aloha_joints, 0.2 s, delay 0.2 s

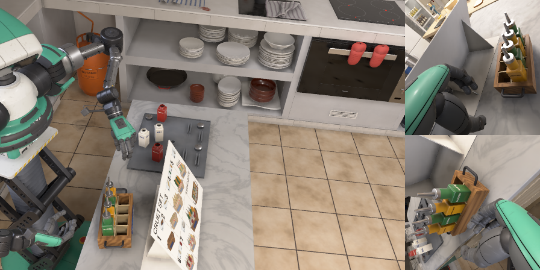R joints -51 66 23 125 120 -37 52, 323 -194 139, -2 100 -7, 68 -4 -74, 30, tips 15 24 125, 21 70 125, 4 69 125, -12 70 122, -28 72 109. L joints 103 73 -109 142 53 -48 50, 369 112 196, 9 -8 -99, -83 55 -12, 46, tips 15 -16 124, 24 -78 126, 7 -77 125, -10 -40 66, -21 -39 60. Torso joints 350. Base. Camera 917 -818 1232, -19 73 -66, 94 32 9
[1.798, 1.267, -1.910, 2.485, 0.931, -0.845, 0.878, 0.48, 0.015, -0.016, 0.124, 0.024, -0.078, 0.126, 0.007, -0.077, 0.125, -0.010, -0.040, 0.066, -0.021, -0.039, 0.060, -0.882, 1.160, 0.396, 2.190, 2.098, -0.652, 0.906, 0.31, 0.015, 0.024, 0.125, 0.021, 0.070, 0.125, 0.004, 0.069, 0.125, -0.012, 0.070, 0.122, -0.028, 0.072, 0.109, 0.350, 0.000, 0.000, 0.000]

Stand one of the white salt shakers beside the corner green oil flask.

[1.791, 1.639, -1.938, 2.376, 1.644, -0.650, -0.268, 0.49, 0.015, -0.016, 0.124, 0.024, -0.078, 0.126, 0.006, -0.078, 0.126, -0.010, -0.040, 0.066, -0.021, -0.039, 0.060, -0.881, 1.161, 0.395, 2.188, 2.099, -0.652, 0.906, 0.32, 0.015, 0.024, 0.124, 0.021, 0.070, 0.125, 0.004, 0.069, 0.125, -0.012, 0.070, 0.122, -0.028, 0.071, 0.109, 0.350, 0.000, 0.000, 0.001]
